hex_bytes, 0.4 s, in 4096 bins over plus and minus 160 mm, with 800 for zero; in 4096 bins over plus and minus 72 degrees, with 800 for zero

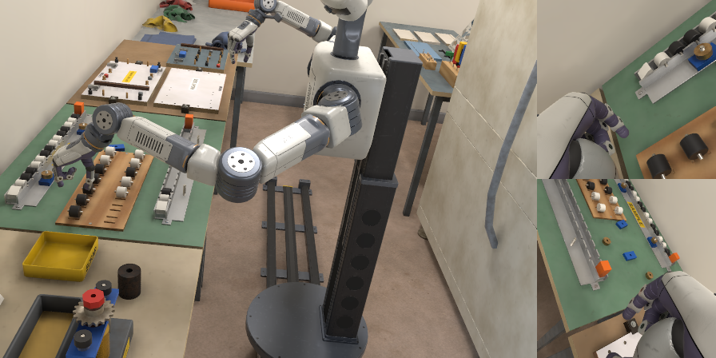R -36 589 1952, 0 100 0, -77 0 -63, 25, tips 15 19 124, 15 75 125, 6 43 74, -10 40 66, -21 39 59. L -400 716 1176, 0 100 2, 100 0 0, 32, tips 15 -14 124, 15 -79 125, 6 -44 74, -10 -40 66, -22 -39 60. Base. Camera 813, 6 48 88, 99 -12 0

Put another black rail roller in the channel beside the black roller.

800800800800800800BE48008008008008008008008008008008008008008008008027F683D7FD7EE809A9B800800800800800800800800800800800800800800800800800800
